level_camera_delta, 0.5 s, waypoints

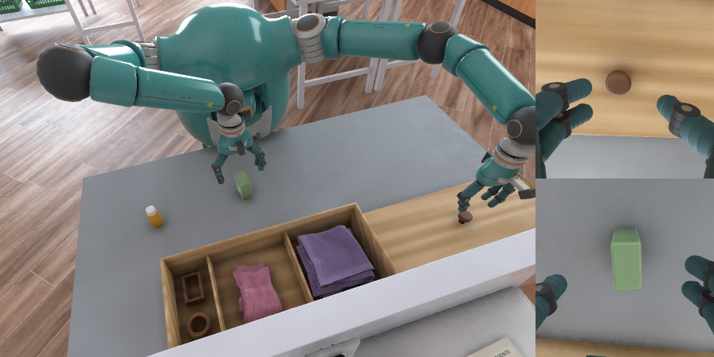R -110 667 608, 0 100 0, 89 0 45, 97, tips 0 -58 146, 12 57 147, -12 56 147. L 461 656 471, 0 100 0, -96 0 -28, 53, tips 0 36 146, 12 -35 147, -12 -35 146. Base. Camera 767, -4 75 65, 100 5 0

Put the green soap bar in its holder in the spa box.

R501533502500499500470t500514500i500485500m500484500 L500500500500500500501t500500500i500500500m500499500 B500500500
